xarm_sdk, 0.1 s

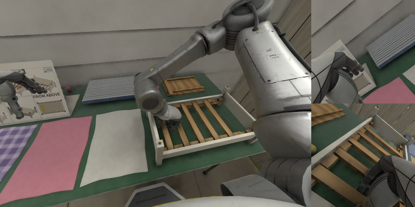R 402 -126 66, 0 12 -99, 2 -99 -12, 21, tips 13 16 136, 23 52 132, 6 54 130, -12 54 127. L 492 354 232, 0 0 -100, -100 0 0, 104, tips 9 10 133, 25 -112 135, 6 -113 135, -11 -113 131. Base. Head -12 46. Camera 133 -14 508, 68 -15 -72, -21 -98 0
right.set_servo_cartesian([401.7, -126.4, 66.4, -173.3, -0.2, 1.4])
right.set_gripper_position(176)
right.move_thumb(12.6, 15.5, 136.4)
right.move_index(23.3, 52.5, 131.5)
right.move_middle(6.2, 53.8, 129.5)
right.move_ring(-11.6, 54.0, 126.6)
left.set_servo_cartesian([491.9, 353.9, 231.8, 179.9, -0.1, -90.0])
left.set_gripper_position(850)
left.move_thumb(8.8, 9.9, 133.1)
left.move_index(24.9, -112.5, 134.8)
left.move_middle(6.5, -112.6, 135.3)
left.move_ring(-11.4, -113.2, 131.3)
base.move(0.0, 0.0, 0.0)
head.move(-11.9, 45.9)

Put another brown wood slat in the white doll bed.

right.set_servo_cartesian([402.2, -127.5, 65.9, -173.4, -0.2, 1.5])
right.set_gripper_position(53)
right.move_thumb(14.4, 24.9, 136.0)
right.move_index(22.3, 49.5, 129.5)
right.move_middle(5.9, 53.0, 129.5)
right.move_ring(-11.6, 51.7, 126.4)
left.set_servo_cartesian([491.8, 353.7, 232.0, 179.9, -0.1, -90.0])
base.move(0.1, -0.1, 0.0)
